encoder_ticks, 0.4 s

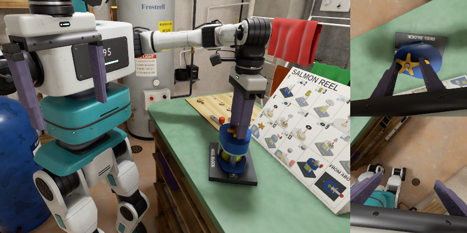R joints -7 136 40 122 -37 86 -131, 297 -226 290, 0 0 -100, 0 -100 0, 128. L joints 98 22 -85 75 -85 99 -89, 533 109 156, -1 0 -100, -60 80 0, 51. Torso joints 381. Base. Camera 670 -462 476, -46 76 -45, 85 52 1
1973,3599,2503,3431,1627,3022,562,128,3158,2294,1076,2896,1084,3174,1032,51,381,0,0,2048

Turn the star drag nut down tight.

1973,3599,2503,3431,1627,3022,563,128,3151,2290,1087,2888,1073,3183,628,36,381,0,0,2048
